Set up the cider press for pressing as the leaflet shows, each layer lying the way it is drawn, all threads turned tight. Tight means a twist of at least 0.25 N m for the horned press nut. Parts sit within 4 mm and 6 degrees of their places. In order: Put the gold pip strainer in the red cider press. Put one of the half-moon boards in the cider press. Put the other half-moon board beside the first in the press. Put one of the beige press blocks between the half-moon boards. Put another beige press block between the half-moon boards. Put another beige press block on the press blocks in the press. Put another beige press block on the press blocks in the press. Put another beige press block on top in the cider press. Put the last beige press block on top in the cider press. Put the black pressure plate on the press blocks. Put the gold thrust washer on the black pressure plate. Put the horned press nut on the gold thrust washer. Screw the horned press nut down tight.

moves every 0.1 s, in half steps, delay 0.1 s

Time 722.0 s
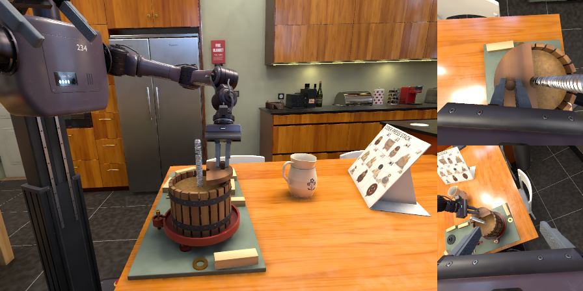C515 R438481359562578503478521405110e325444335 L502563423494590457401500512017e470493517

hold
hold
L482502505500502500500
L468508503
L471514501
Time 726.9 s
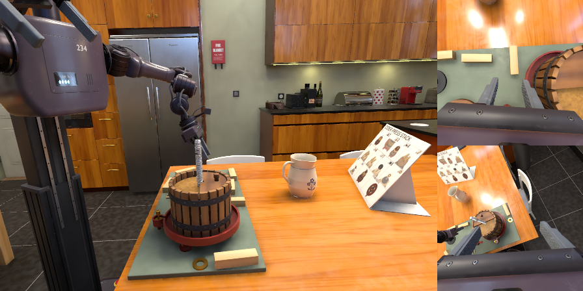C515 R438481359562578503478521405110e325444335 L487570470544590496492500400044e455494546

L484524535500464500500e514496484
L484522535500464500500e516492478
L483522536500462500500e518490477
L483524536500462500500e518488475
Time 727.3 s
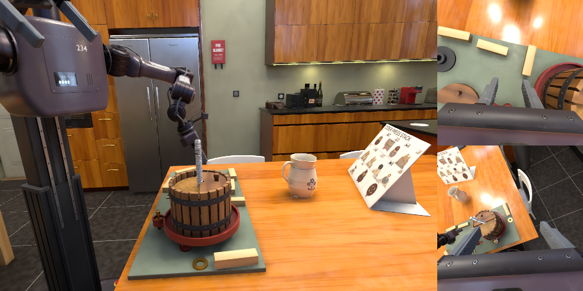C515 R438481359562578503478521405110e325444335 L484575478543590509521499402044e457494543

L483524536500462500500e518490477
L483522536500462500500e518488477
L481524537500462500500e519482476
L481524537500464500500e516484478
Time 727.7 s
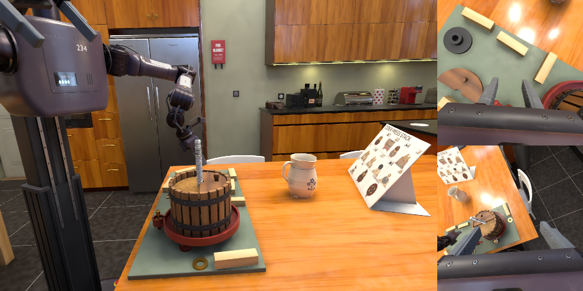C515 R438481359562578503478521405110e325444335 L481581485539590520548499412044e461491539

L480522535501464502500e514488479
L480522535501462502500e512492480
L480524535500462500500e512488480
L479524533500464500500e513484482
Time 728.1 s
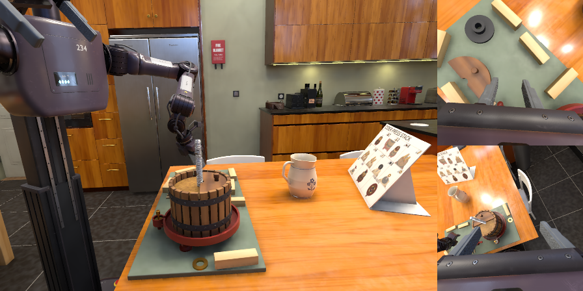C515 R438481359562578503478521405110e325444335 L477587493531590531571500429044e464488535

L479524533500464500500e511486483
L480524535500462500500e504498491
L480522535500462500500e498508501
L477524534500464500500
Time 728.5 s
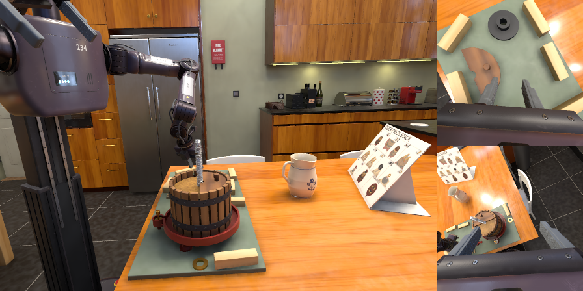C515 R438481359562578504478521405110e325444335 L473592501521590539588500453044e466486532

L477524534500464500500
L479524533500462500500
L479524533500462500500
L479524533500464500500
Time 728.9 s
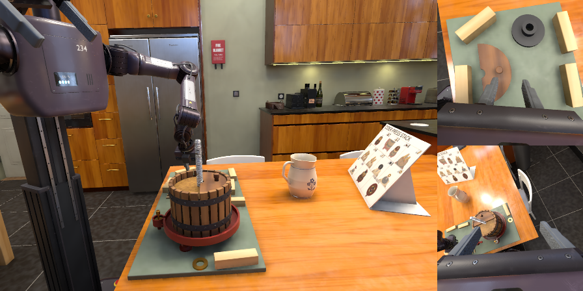C515 R438481359562578503478521405110e325444335 L469598508509590543598499480044e464489534

L480520531500468500500
L482516523498474501500
L488510515498482501500
L493504508500492500500
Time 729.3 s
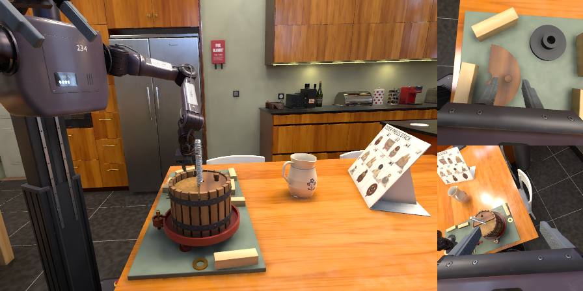C515 R438481359562578503478521405110e325444335 L465602514499590544600500502044e462491538

hold
hold
hold
hold
L497514504
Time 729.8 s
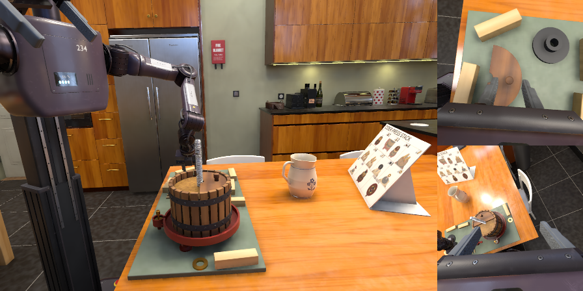C515 R438481359562578503478521405110e325444335 L465602515498590544600500504044e462491538

L499530507
L497536508500498500500
L497532508
L497526506
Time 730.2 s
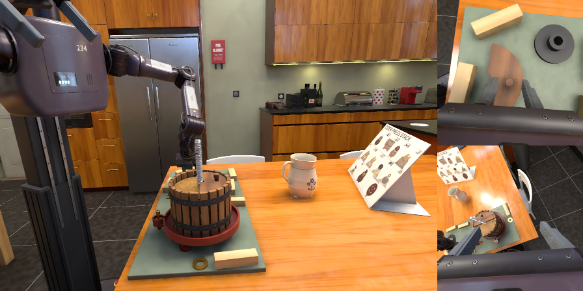C515 R438481359562578503478521405110e325444335 L465608516498590544600500505044e462493537

L497520504e504504491
L497510504
hold
hold
